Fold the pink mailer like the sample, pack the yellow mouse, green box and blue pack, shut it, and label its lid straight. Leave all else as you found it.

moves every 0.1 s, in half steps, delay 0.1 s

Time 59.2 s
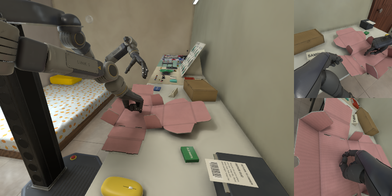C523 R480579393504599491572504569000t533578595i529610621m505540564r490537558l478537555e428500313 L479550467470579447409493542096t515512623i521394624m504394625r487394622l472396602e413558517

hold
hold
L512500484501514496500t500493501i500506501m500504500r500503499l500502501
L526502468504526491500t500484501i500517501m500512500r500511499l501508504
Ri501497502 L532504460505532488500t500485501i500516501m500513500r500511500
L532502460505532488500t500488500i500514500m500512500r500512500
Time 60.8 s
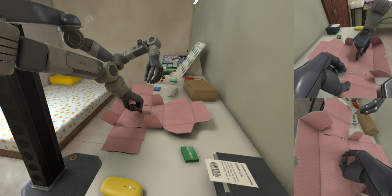C523 R480580393504599491572504569000t533578595i529610621m505540564r490537558l478537555e428500313 L500552441465592482463504593026t515474624i521435625m504430625r487434622l472432609e448538507

L528502461503532489500t500499500
Ri501497502 L528504461505530488500i500502500m500500499
L529504463504530486500t500496499i500504499m500501499
L529504463504532486500t500501500i499500500m500501500
L527504463505530488500t500497500i500501500
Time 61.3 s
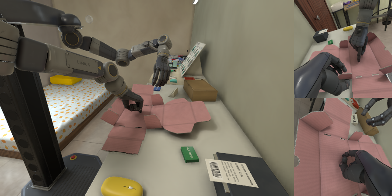C523 R480579393504599491572504569000t533578595i529610622m505540564r490537558l478537555e428500313 L508553431472596495493503600021t515471623i521437625m504433625r487434622l472432609e460529494

Ri501498500 L523508464504528491500t501494499i500502499m500502500
Ri501499500 L517518472502522491500t501491498i500505499m500503499
Ri501498501 L510526483502516493500t500502500i500499500m500500501
Ri500497501 L504532493503508495500t499506502i500496501m500500501
L499534498501504498500
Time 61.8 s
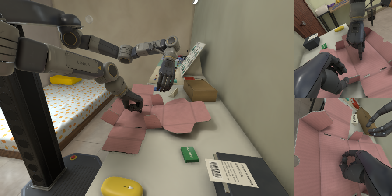C523 R480580393504599491572504569000t533578595i529611621m505540564r490537558l478537555e428500313 L513559424479598502511500599018t515469623i521437625m504434625r487434622l472432609e464525484

L496536501
Ri500496501 L494536502
L494536502
L494532502e495510506
Ri501496502 L496520501
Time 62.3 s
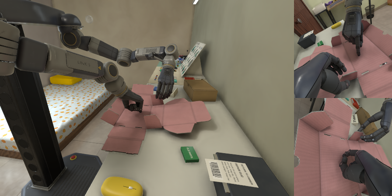C523 R480580393504599491572504569000t533578595i529610621m505540564r490537558l478537555e428500313 L511568424479598503512500599022t515472625i521435625m504435626r487434622l472432609e462529484

L499506502
hold
Lt500495500i500503500m500505500r500504500l500504500
Lt500494500i500504500r500505500l500505500
Lt500494500i500504500m500506500r500505500l500505500
Lt500495500i500504500m500506500r500505500l500505500
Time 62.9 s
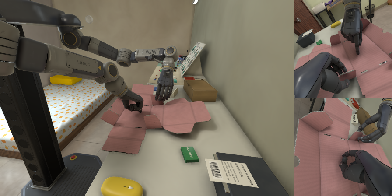C523 R480580393504599491572504569000t533578595i529610621m505540564r490537558l478537555e428500313 L511569424479598503512500599014t515467625i521438625m504439626r487438622l472436609e462529484

Lt500495500i500504500m500506500r500505500l500505500
Lt500495500i500504501m500506500r500505500l500505500
Lt500495499i500504500m500506499r500505500l501505500
Lt500498500i500506500m500501500r500505500l501505500
Lt500500499i500507499m500501499r500504500l500504500
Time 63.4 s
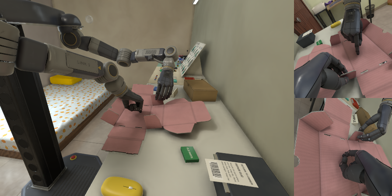C523 R480580393504599491572504569000t533578595i529610621m505540564r490537558l478537555e428500313 L511569424479598503512500599002t515462625i521443626m504446626r487445622l472444609e462529484

Ri501495501 Lt500498499i500503500m500502499r500501500l500504500
Lt501493498i500501499m500504499r500502499l500504500
Lt501488496i500501498
Ri500495502 L496500501t501486496i500503498m501504498
Ri500494502 L490498503r501502499
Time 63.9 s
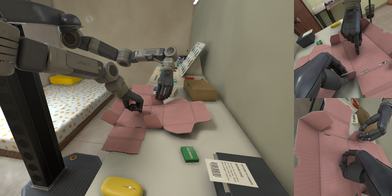C523 R481580393504599491572504569000t533578595i529610621m505540564r490537558l478537555e428500313 L511569424479598503512500599000t515461624i521447625m504446626r487447622l472450609e462529485

L482496503499500498500t501489496m501505497r501503499
Ri500495502 L476496505498500484500i499505498
Ri500494502 L473498506497502470500m500505498r500502499
L470498504496504464500
L470500503496504464500
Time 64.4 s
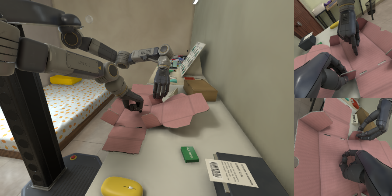C523 R480580393504600491572504570000t533578595i529610621m505540564r490537558l478537555e428500313 L507568425495600501513500599000t515461624i521447625m504447625r487447621l472450609e456537494

Ri499494503 L470502503494504464500
L470504503494506464500
Ri499495502 L470506504493506462500e449540533
L470508504493504462500
L470510503493504462500
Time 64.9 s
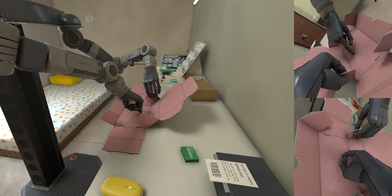C523 R480579393504600491572503570000t533578595i529609622m505540564r490537558l478537555e428500313 L502568425531595494518500598000t515461624i521447625m504447625r487448621l472450609e442548504

L471512502494506466500
L471514502496506480500
L473516501498506494500
L473518501500508500500
Ri500496502 L476520503501508502500
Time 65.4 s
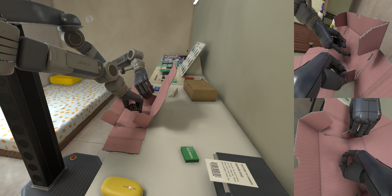C523 R480579393504600491572504570000t533578595i529609622m505540564r490537558l478537555e428500313 L496570426549586488523500597000t514460624i521446625m504448625r487448621l472450609e431556506

L482518503
L492514500
Ri500497501 L496510499t504489497m500502499
Ri500495501
Ri500496501
